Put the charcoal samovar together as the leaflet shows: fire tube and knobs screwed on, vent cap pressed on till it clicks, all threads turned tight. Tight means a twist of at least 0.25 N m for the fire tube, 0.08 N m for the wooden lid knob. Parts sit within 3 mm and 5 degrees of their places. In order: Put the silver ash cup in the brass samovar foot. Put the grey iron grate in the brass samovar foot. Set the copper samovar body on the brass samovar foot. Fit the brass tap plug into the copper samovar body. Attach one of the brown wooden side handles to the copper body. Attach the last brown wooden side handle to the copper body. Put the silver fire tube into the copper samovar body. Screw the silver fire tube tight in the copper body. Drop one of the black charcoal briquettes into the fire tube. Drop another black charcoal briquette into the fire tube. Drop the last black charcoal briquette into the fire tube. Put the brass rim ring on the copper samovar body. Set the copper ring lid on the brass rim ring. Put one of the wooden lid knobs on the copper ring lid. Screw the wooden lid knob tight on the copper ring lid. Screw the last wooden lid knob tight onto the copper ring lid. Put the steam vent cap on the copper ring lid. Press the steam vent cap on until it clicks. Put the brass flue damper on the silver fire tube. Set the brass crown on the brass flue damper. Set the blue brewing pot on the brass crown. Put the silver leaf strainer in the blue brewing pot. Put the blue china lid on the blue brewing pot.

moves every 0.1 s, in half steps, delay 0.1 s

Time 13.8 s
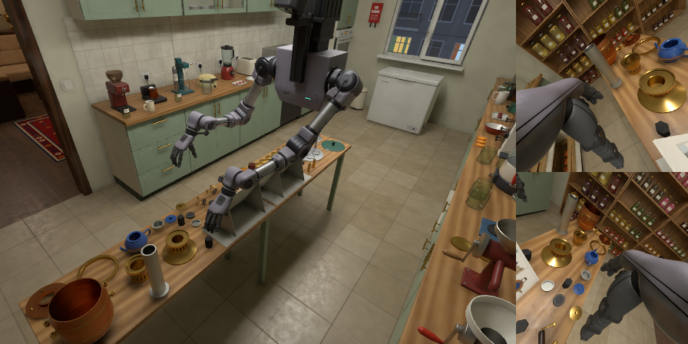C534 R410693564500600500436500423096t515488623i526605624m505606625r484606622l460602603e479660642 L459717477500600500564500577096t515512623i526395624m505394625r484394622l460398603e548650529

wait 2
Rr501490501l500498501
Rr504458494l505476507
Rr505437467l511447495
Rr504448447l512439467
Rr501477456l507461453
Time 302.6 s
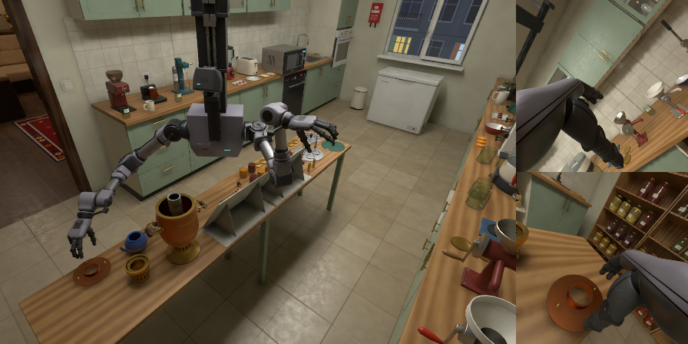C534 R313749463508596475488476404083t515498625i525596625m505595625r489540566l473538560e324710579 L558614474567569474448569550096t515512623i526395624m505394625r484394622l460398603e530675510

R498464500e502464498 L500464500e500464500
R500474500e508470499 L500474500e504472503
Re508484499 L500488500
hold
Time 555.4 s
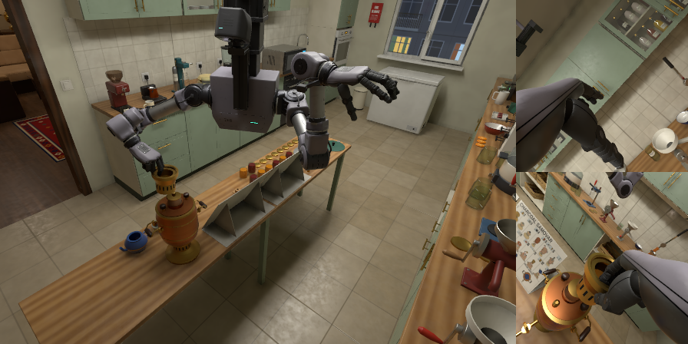C534 R400661485505600498594494468003t515538623i521557624m505554624r488542556l472540551e352641563 L572561422561569462458569558096t515512623i526395624m505394625r484394622l460398603e552623463

R518510515500492498500
R507504505
hold
hold
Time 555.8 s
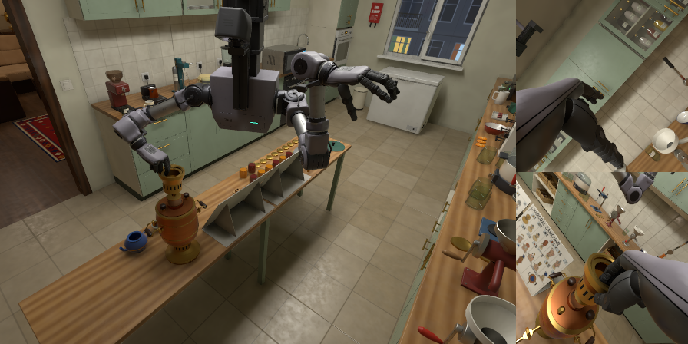C534 R404663488506600498596494473003t514538623i521557624m505554624r488542556l472540551e352641566 L572561422561569462458570558096t515512623i526395624m505394625r484394622l460398603e552623463

hold
hold
R500500500i499489496m500493497r500501499l500501499
hold
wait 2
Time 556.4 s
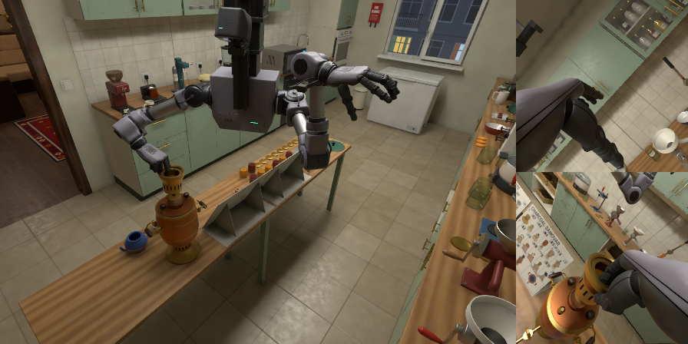C534 R404663488506600498596494472003t514538623i521557624m505555624r488543555l472541551e352641566 L572561422561569462458570558096t515512623i526395624m505394625r484394622l460398603e552623463

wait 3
R498502498501500496500
R496508497501500494500
R495520495503500492500
R495530495503500492500
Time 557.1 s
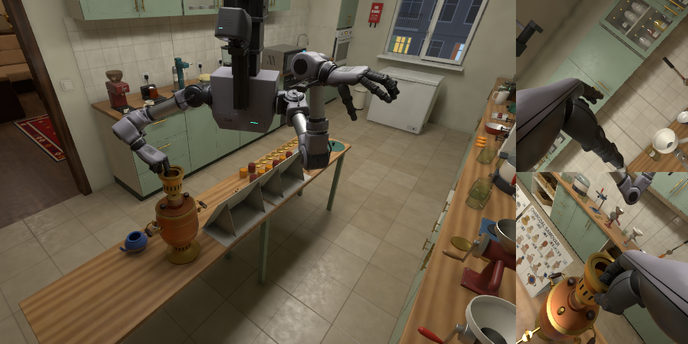C534 R403665488509600499596492472003t514538623i521557624m505555624r488543555l472541551e353642566 L572561422561569462458569558096t515512623i526395624m505394625r484394622l460398603e552623463

R496542497503500494500
R494550497501500494500
R498546498501500496500
R498540498
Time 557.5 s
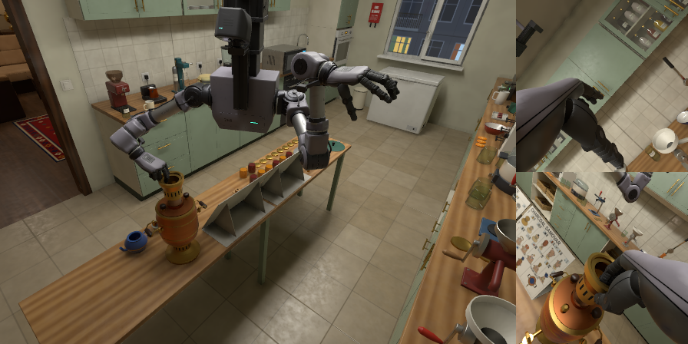C534 R402675487514599501595487472003t514538623i521557624m505555624r488543555l472541551e357650568 L572561422561569462458569558096t515512623i526395624m505394625r484394622l460398603e552623463

R500528500
R500518500
R500508500
hold
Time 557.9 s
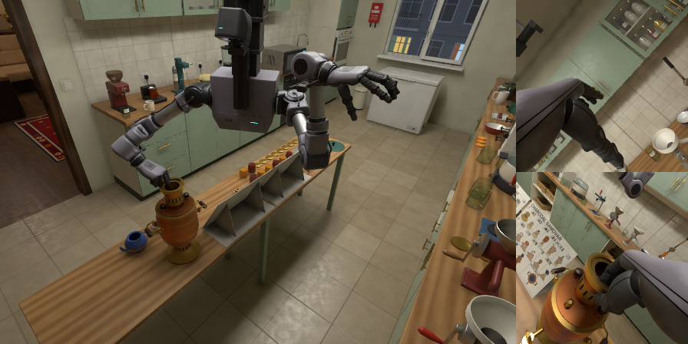C534 R402680487513599502595488472003t514538623i521557624m505555624r488543555l472541551e360654568 L572561422561569462458569558096t515512623i526395624m505394625r484394622l460398603e552623463

hold
hold
R500500500t504518492i499488495
R500504500
R500508500
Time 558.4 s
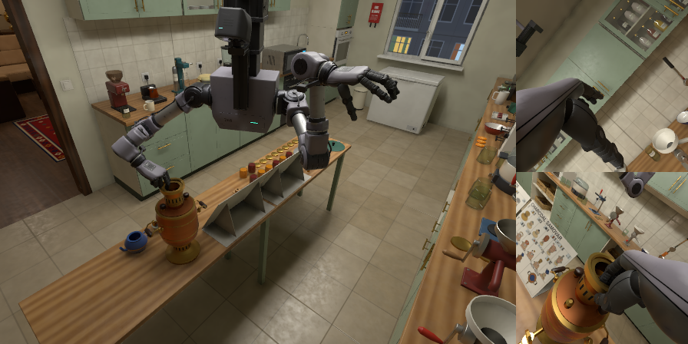C534 R402681488513599501595488472003t515538623i521556624m505554624r488543555l472541551e360654568 L572561422561569462458570558096t515512623i526395624m505394625r484394622l460398603e552623463

R500508500
R500508498
R500508498
R500508498
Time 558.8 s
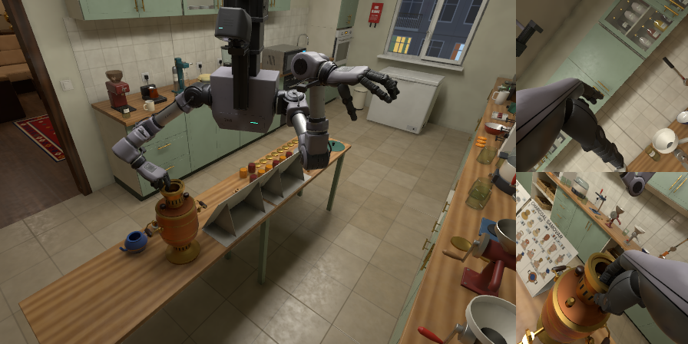C534 R403683487513599501595488472002t515538623i521556624m505554624r488543555l472541551e361656568 L572561422561569462458570558096t515512623i526395624m505394625r484394622l460398603e552623463

R498508498
R498508498
R500506498
R500508500
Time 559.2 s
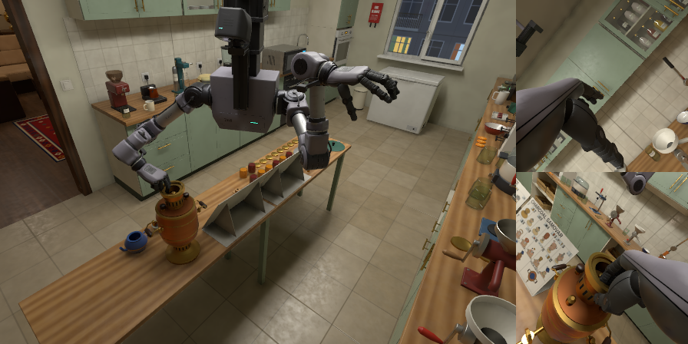C534 R402685487513599502595488472002t515538623i521556624m505554624r488543555l472541551e363658568 L572561422561569462458570558096t515512623i526395624m505394625r484394622l460398603e552623463

R500508500
R500498500
hold
hold
